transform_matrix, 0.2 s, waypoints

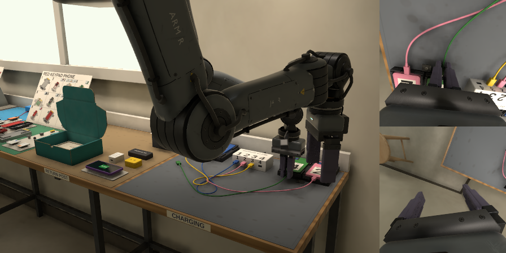R 385 75 214, 0 0 -100, 0 100 0, 94. L 406 450 30, 0 0 -100, -84 54 0, 11. Base. Camera 137 -655 526, -4 96 -29, 100 4 -3
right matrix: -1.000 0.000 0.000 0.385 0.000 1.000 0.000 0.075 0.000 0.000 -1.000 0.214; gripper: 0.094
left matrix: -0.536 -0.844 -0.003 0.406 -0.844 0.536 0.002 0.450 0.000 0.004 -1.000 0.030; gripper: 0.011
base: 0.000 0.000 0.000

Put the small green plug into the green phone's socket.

left matrix: -0.536 -0.844 -0.003 0.409 -0.844 0.536 0.002 0.454 0.000 0.003 -1.000 0.031; gripper: 0.000
